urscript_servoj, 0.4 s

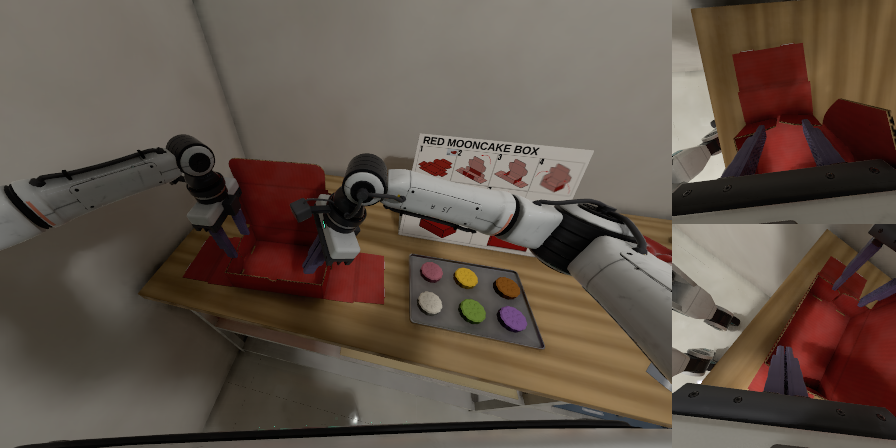R joints 69 22 -77 101 -102 76 -28, 416 48 917, 0 40 -92, 97 22 9, 2. L joints 79 43 -87 86 82 -84 -57, 521 247 881, 1 0 -100, 98 -17 1, 65. Torso joints 389. Base. Head -2 48. Camera 147 -4 1357, 67 -2 -74, -3 -100 0
servoj([1.2124, 0.3803, -1.3394, 1.7712, -1.7768, 1.3242, -0.4944]) # right
rq_move(251) # right
servoj([1.3726, 0.7466, -1.5135, 1.4934, 1.4267, -1.4723, -0.9962]) # left
rq_move(126) # left
set_torso([0.389])
set_base([0.000, 0.000, 0.0000])
set_head([-0.0306, 0.8386])

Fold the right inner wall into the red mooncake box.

servoj([1.2883, 0.5643, -1.3667, 1.7894, -1.6466, 1.4954, -1.1604]) # right
rq_move(255) # right
servoj([1.3491, 0.7379, -1.5300, 1.4707, 1.4321, -1.4705, -1.0083]) # left
rq_move(124) # left
set_torso([0.388])
set_base([0.000, 0.000, 0.0003])
